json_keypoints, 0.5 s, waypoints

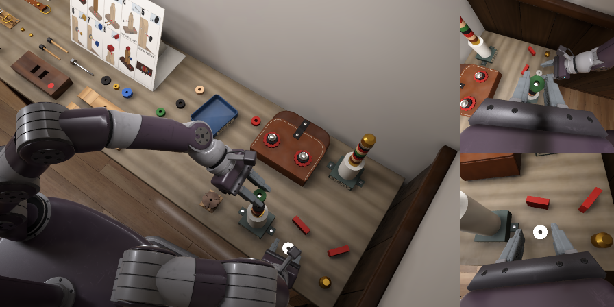R 301 -433 51, 68 -1 -73, -1 -100 1, 55. L 350 -323 269, -3 -72 -69, -100 5 -1, 30. Base. Camera 99 -408 1104, 35 22 -91, 45 -89 -4
{"right": {"points": [219.5, -431.8, 139.3, 301.6, -395.8, 51.1, 300.5, -471.2, 51.5]}, "left": {"points": [353.9, -236.3, 351.9, 325.1, -321.5, 268.6, 375.5, -324.1, 269.2]}, "base": [0.0, 0.0, 0.000]}

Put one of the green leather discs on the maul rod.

{"right": {"points": [219.1, -431.4, 139.2, 301.2, -395.4, 50.9, 300.1, -470.8, 51.4]}, "left": {"points": [353.2, -235.4, 344.2, 339.6, -321.9, 261.5, 360.8, -322.9, 261.7]}, "base": [-0.3, 0.5, 0.000]}
